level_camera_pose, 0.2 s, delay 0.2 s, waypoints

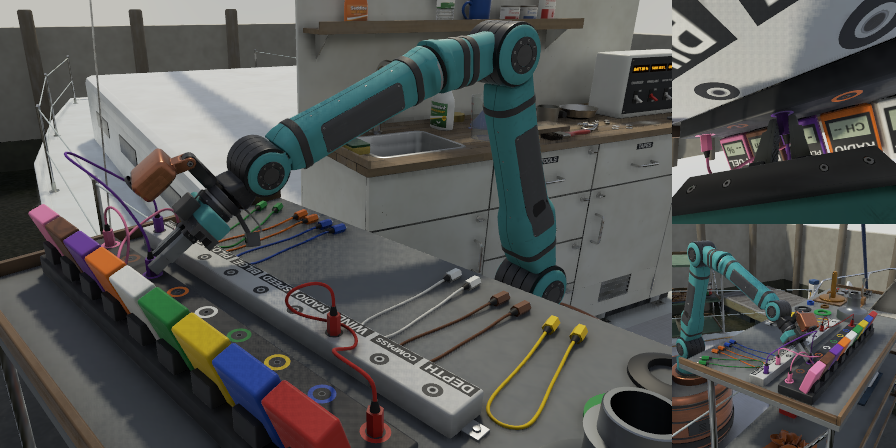R -283 382 794, -71 60 -37, 47 1 -88, 14. Camera 436, 0 37 93, 100 0 0
R429595448429560463547501412014

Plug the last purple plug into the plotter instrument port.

R429595448430562464547501412000
